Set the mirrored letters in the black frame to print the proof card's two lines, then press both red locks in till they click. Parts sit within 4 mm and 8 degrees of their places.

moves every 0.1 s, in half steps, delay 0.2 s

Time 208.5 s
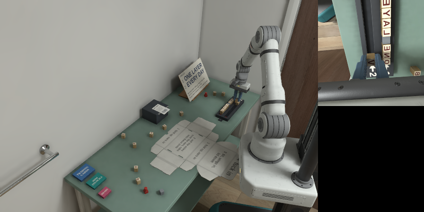C536 R621767636500600500419500559017e623638576

hold
R500514498500498500500
R500526498
R500532498
R500526500
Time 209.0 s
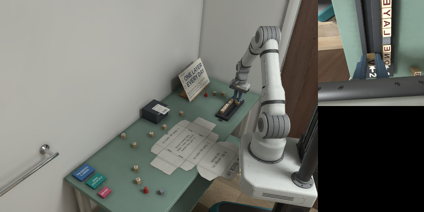C536 R621770636500600500419500559017e622639578

R502520502
R501516504
R501510504
R500506500
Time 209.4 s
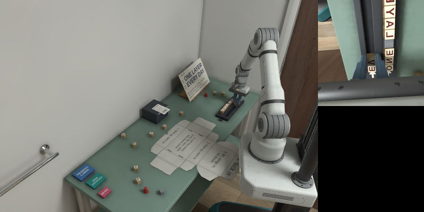C536 R621775636500600500419500559017e622642580

R500504500
hold
hold
R500502500500500500514
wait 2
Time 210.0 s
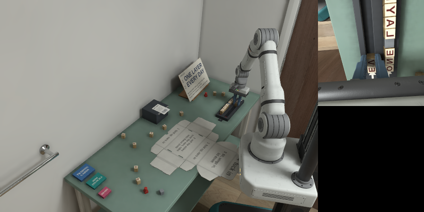C536 R621775636500600500419500559017e623642581

hold
hold
hold
R498488498
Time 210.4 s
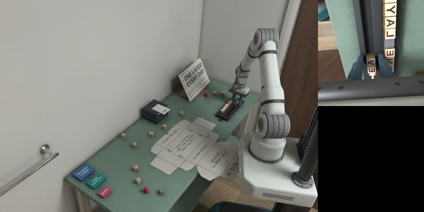C536 R621776636500600500419500559031e623642581

R494464497
R472452482502498500500
R435460458504496501500
R404476438504494503500
R391490430504492503500
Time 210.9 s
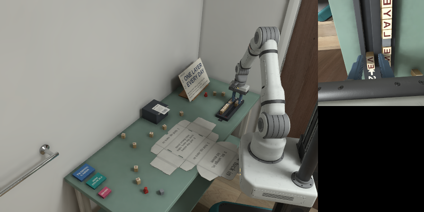C536 R618769634500600501419499558031e619636574

R389498427506492503500
R387500427506492503500
R385500429506492503500
R382500434505490505500
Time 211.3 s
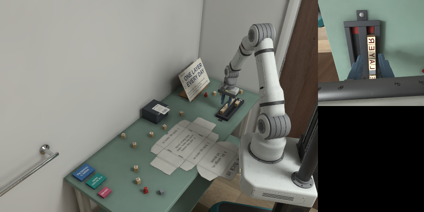C536 R595767620498600505416496553031e607630565

R382500438505492505500
R379500440503492505500
R379498440503492505500
R379500440505492505500
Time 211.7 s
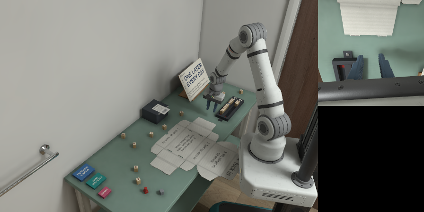C536 R570767606495599509413492548031e594629557

R379500442505492505500
R375500445505492505500
R374500449503492505500
R374500451503490505500
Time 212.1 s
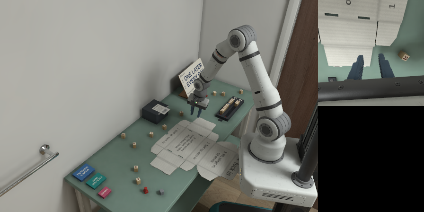C536 R545767594492599512410488542031e581630549

R373500453505490505500
R371500455505492505500
R371500455505492505500
R373500455503492505500
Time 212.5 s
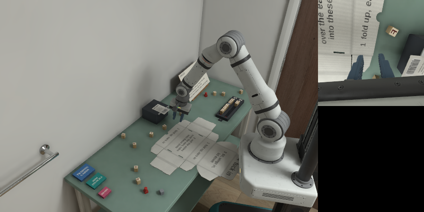C536 R518767583489598515408484536031e569635542

R371500457503492505500
R370500463503492505500
R370500465505492505500
R370498465505492505500
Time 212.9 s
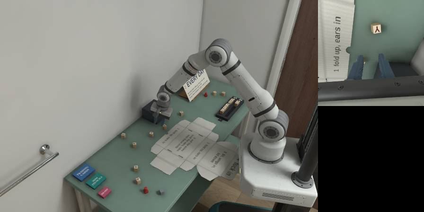C536 R491767574485597517407481530031e556643536

R370500465503492505500
R374502466503492505500
R397508473503492505500
R430518480
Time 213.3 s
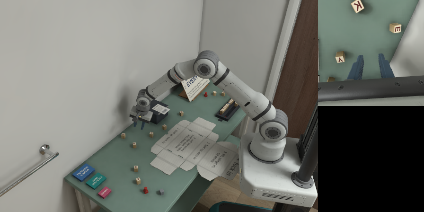C536 R464767567482596519406478524031e544656531

R463518491501498504500
R486510498
hold
hold
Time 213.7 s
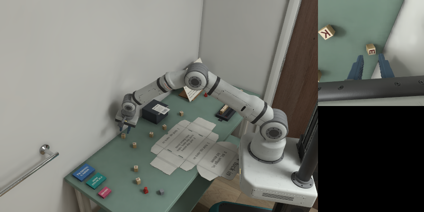C536 R450770563479596520405475521031e539664530

hold
R497516504
R493532507500498500500
R493538509
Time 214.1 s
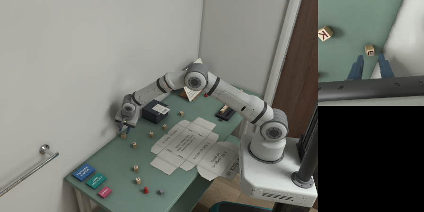C536 R450770563479596520406475521031e538664530

R495528507
R497514504500500500500
hold
hold
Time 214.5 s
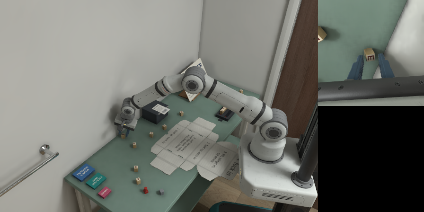C536 R449777565479596520405475520031e536669531

R500498500500500500469
hold
hold
hold
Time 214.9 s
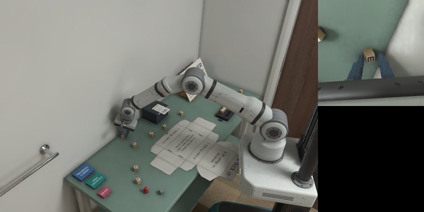C536 R449777565479596520405475520027e536670531

hold
hold
hold
hold
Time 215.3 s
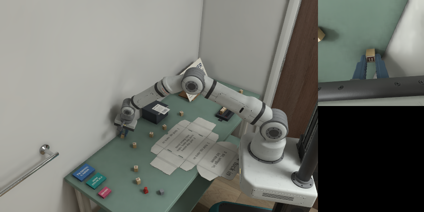C536 R449777565479596520405475520017e536670531

R502474500
R508448501500504500500
R537432509500520500500
R574438519498538498500
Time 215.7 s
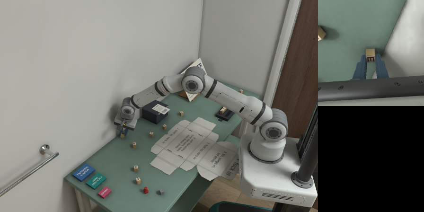C536 R449772565479596520406475521017e538666531

R609460530499556496500
R630484535499566494500
R639498534497570493500
R639500534497572493500
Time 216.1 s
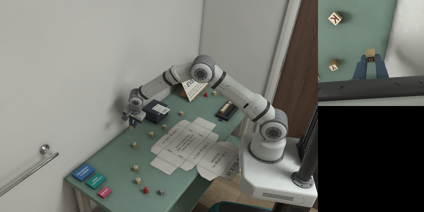C536 R469763570489596525419477553017e547652532

R639500534497574495500
R638500536497574495500
R638500538495574495500
R635500542494576497500
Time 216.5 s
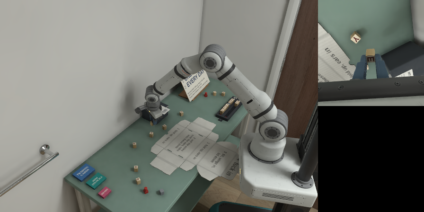C536 R498763577504597524456480587017e557642536

R633502544494576497500
R631500541494576499500
R631500541494576499500
R629498543496576499500
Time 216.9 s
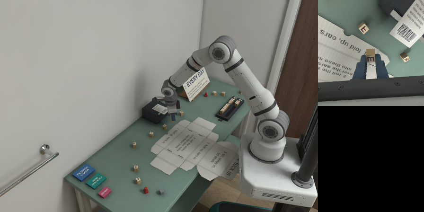C536 R526764586515598514508485599017e568636544

R627500547496576499500
R622500550496576501500
R622500552495578503500
R620500554495578503500
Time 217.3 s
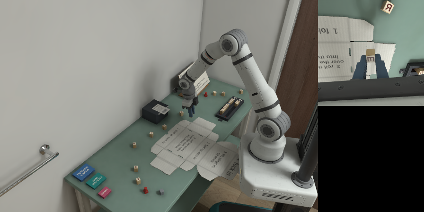C536 R553764596518598500559489580017e581633553

R619500556497578504500
R617500555497576504500
R615498559499578504500
R612500565499578504500
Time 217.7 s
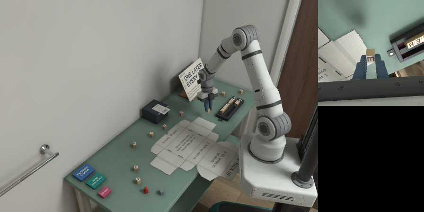C536 R578764607511599489593494536017e596632563

R609500570499580504500
R609500572499580504500
R607500572501578504500
R600504565504572503500
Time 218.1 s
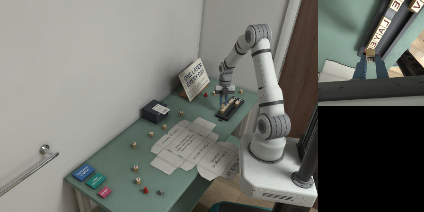C536 R601764621499599484598497479017e612634571

R574514549504552503500
R542524528502530500500
R516518512500514500500
R503508505
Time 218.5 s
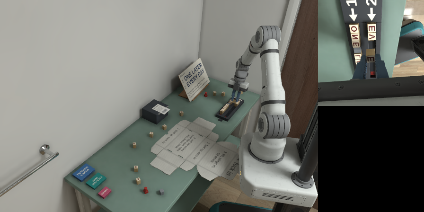C536 R618766632491599488582500443017e623639577

hold
hold
R498512498
R499524496
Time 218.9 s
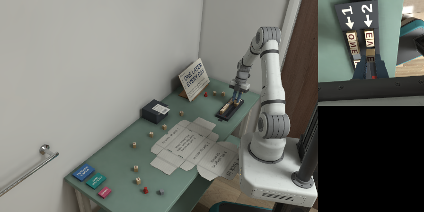C536 R618767632491599488581500441017e624639578

R499530496
R500526500
R502520502
R501516504
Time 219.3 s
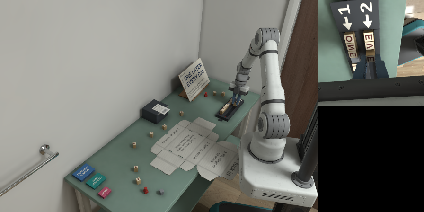C536 R618773632491599488581500441017e624642581

R502512502502500500500
hold
R500502500
hold
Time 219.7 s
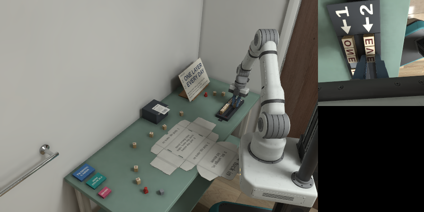C536 R618775632491599488581501441017e624644582

hold
hold
R500500500500500500514
hold
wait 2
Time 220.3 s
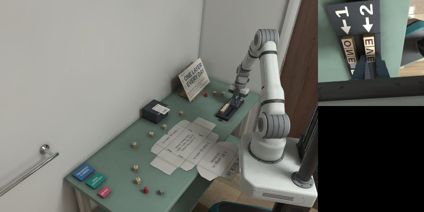C536 R618776632491599488581501441028e624644582

R498486500
R494462499
R467452493500504498500
R424462483503510496500
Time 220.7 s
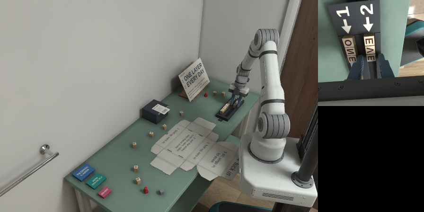C536 R618772632491599488581501441031e623642580

R386478475505514495500
R371490473505516495500
R369498473505518497500
R369500473505518497500
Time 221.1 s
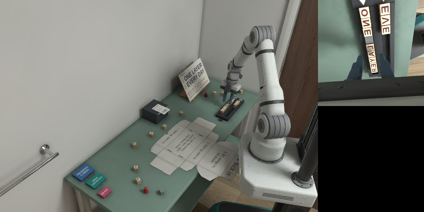C536 R597767628493599492575500434031e612637574

R369500471505518497500
R369500473505518497500
R371500473505518495500
R369500473505516495500
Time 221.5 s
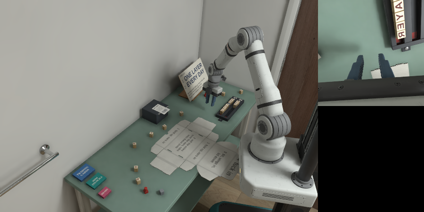C536 R570767622495600496566500425031e596637569

R371500473505516497500
R374502474503518496500
R396508479503514496500
R428518483502510498500
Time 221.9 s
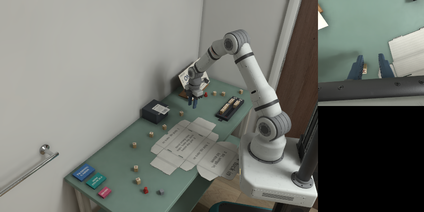C536 R542767617499600499556500417031e581641565

R463520491
R488510498500502500500
hold
hold
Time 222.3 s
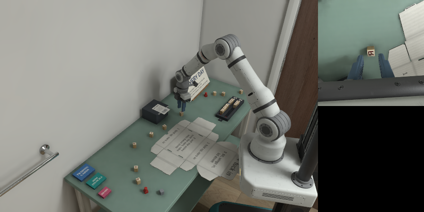C536 R532770614500600500552500415031e574645564

hold
hold
R500516500
R500532500500502500500
R500538500
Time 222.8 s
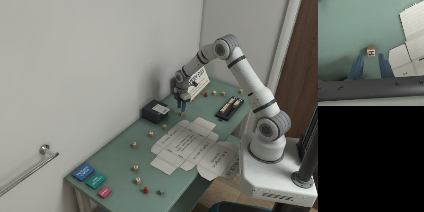C536 R532771615500600500552500415031e574646565

R500528500
R500516500
hold
hold
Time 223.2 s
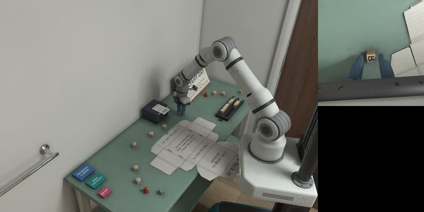C536 R532777615500600500552500414031e572649567

R500498500500500502469
hold
R500500500500500500500
hold
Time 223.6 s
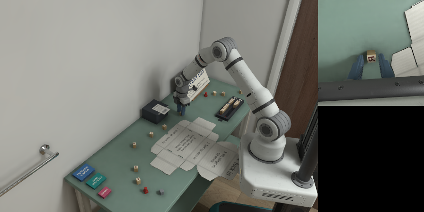C536 R532777615500600500551500414023e573649567

hold
hold
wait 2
R500476500
R506450501
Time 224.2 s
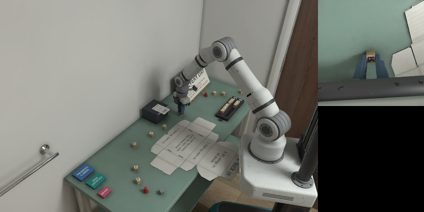C536 R532777615500600500552500414017e572649567

R540432506500494500500
R577438511500490500500
R610460520500486500500
R626486522500482500500
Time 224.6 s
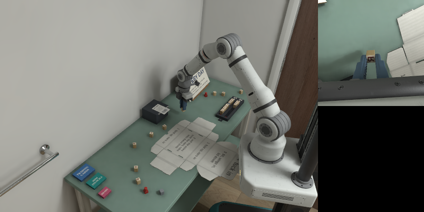C536 R540766616500600500555500416017e580641564

R634500523500482500500
R636500522500482500500
R636498522500482498500
R634500523500480498500
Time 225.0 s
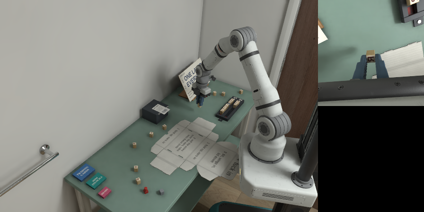C536 R567764620499600500565501424017e595635566

R632500523498480498500
R634500523500482500500
R632500523500482500500
R622504522500482500500
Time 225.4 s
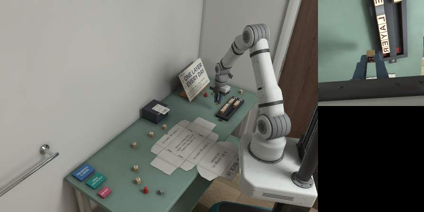C536 R595764625499600500575501434017e609632568

R588516517500488498500
R553524510500492498500
R523518505
hold
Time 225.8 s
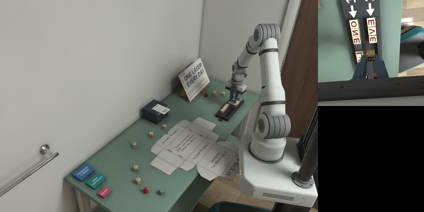C536 R615767628500600500581500441017e619634572

hold
hold
hold
R498512500
R498524500
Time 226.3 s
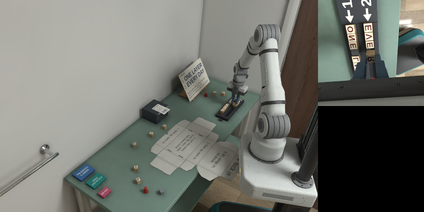C536 R616767629500600500581500441017e620634573

R500528500
R502526502
R502520502
R501516504
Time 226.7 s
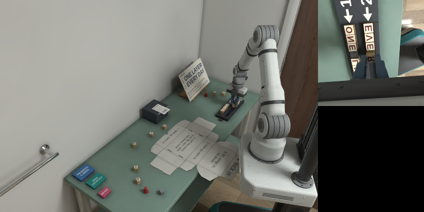C536 R616772629500600500581500441017e619637576

R502512502
hold
R500502500
R500502500
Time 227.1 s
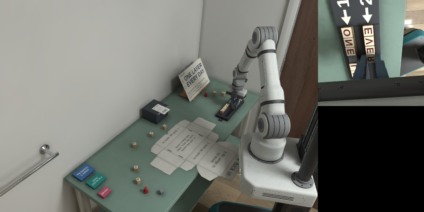C536 R616775629500600500581500441017e619639577

hold
hold
R500502500500500500514
hold
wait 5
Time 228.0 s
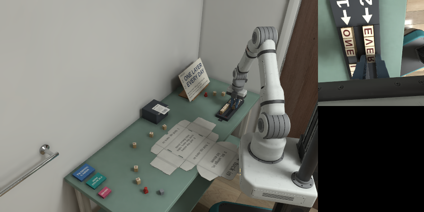C536 R616775629500600500581500441027e619639578

hold
R500486502
R497462506500498500500
R481450532500484500500
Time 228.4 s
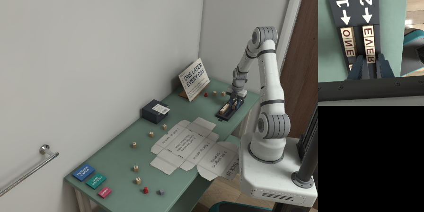C536 R616775629500600500581500441031e619639577

R459462575500462500500
R440480610500446500500
R434492624500440500500
R434496622500438502500
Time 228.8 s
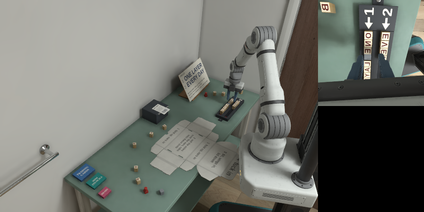C536 R609767643500600500592500462031e616641579

R434500620500440502500
R445508601502450500500
R462518569502466500500
R481520536502480500500
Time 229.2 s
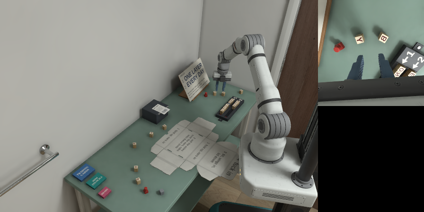C536 R596767667500600499600500502031e609657590

R492512515
hold
hold
hold
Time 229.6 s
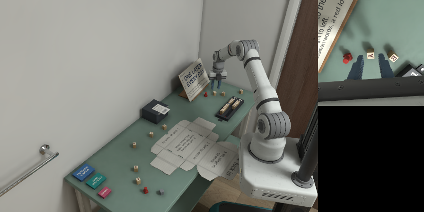C536 R593769672500600500599500511031e607662593

hold
R500518500
R498536500
R498542500
R500532500
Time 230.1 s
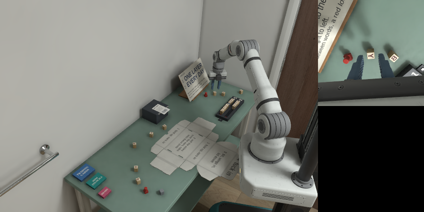C536 R593772672500600500599500511031e607664594

R500518498
hold
R500500500
R500498500500500500469
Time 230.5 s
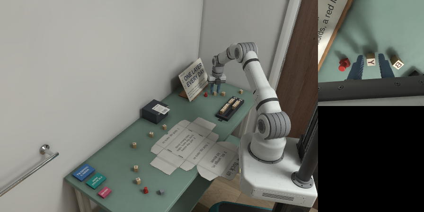C536 R593777672500600500599500511031e607667595

hold
hold
hold
hold
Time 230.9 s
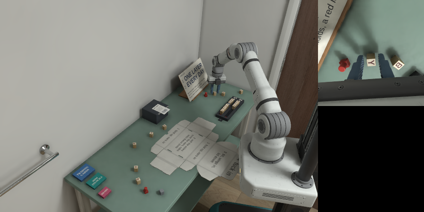C536 R593777672500600500599500511021e607667595

hold
hold
hold
R500474500
R502450498500496500500
